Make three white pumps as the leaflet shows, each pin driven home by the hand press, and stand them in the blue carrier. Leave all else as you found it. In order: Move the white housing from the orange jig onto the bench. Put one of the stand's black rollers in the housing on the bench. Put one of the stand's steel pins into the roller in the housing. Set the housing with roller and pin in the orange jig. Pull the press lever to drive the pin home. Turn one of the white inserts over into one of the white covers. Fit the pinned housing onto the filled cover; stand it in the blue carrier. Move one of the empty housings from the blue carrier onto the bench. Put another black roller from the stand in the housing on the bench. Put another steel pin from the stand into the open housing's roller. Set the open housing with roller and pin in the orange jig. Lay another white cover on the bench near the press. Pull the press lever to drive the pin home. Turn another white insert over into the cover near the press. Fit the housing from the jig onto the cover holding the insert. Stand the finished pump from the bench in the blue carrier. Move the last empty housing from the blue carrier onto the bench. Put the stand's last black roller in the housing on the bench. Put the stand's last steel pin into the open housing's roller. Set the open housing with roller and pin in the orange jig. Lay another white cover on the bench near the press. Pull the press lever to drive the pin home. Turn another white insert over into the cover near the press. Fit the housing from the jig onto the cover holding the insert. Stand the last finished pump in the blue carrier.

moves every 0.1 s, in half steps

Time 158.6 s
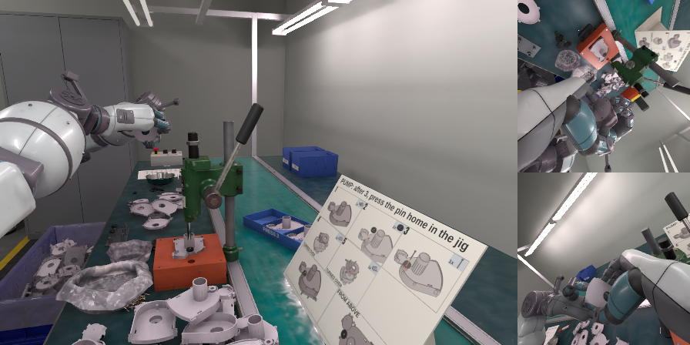C514 R416526487489534594599493514060t521517653i530598655m506598655e406545325 L414522492511465407490406534020t524471634i525415636m509444579e306559591

Rt500502500i500499500m500501500
Rt500508499i500497499m500501499
Rt501513499i500494499m500500499
Rm500498499
Rt501512499i500491499m500495499
Lt503485494i502514494
hold
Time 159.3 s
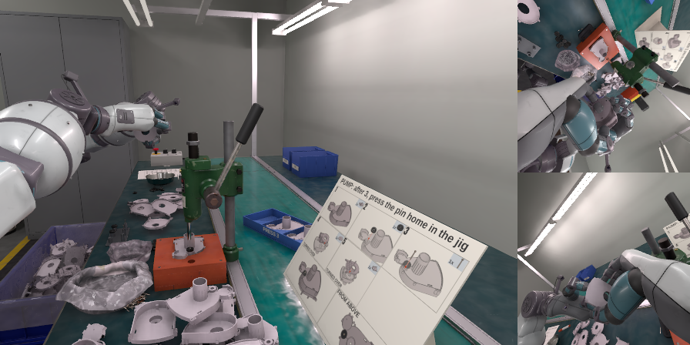C514 R416526488489534594599493514059t522518653i530597654m506598654e406545325 L414522492511465407490406534020t524471634i525415636m509444579e306559591

hold
Lt501492497i501507497
Lt499500500i500501500
Lt500501500i500499500
hold
Lt500502500i500498500
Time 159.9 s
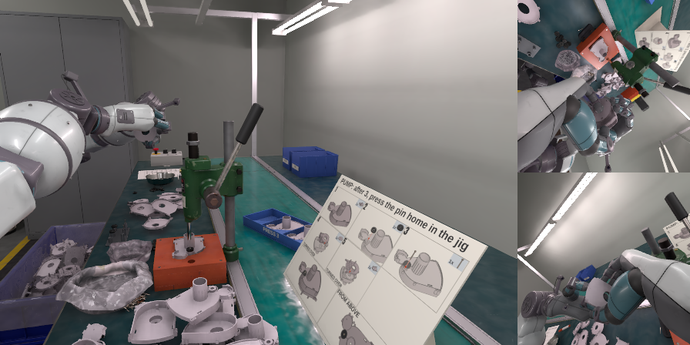C514 R416526487489534594599493514059t522518653i530597654m506597654e406545325 L414522492511465407490406534022t524472634i525414636m509444579e306559591

Lt500502500
Lt500502500i499497500m500501503
Lt501500499i500498499m500501507
Lm500500507
L500498500t500499500m500500507
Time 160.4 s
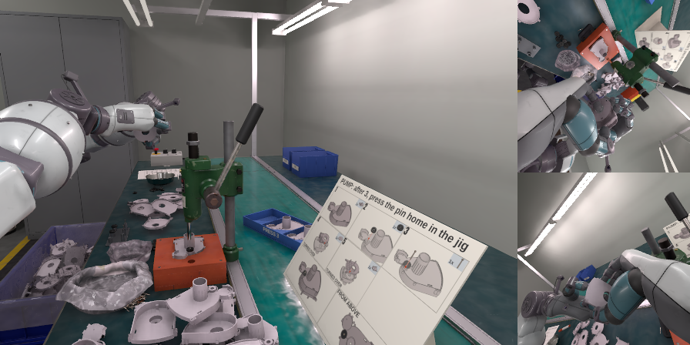C514 R416526487489534594599493514059t522518653i530597654m506597654e406545325 L414522492511465407490406534024t524473633i525411635m509445585e306559591

L498500507m500500506
L498504518m500501505
L496514537m500500503
R500500500 L493520554m500500502
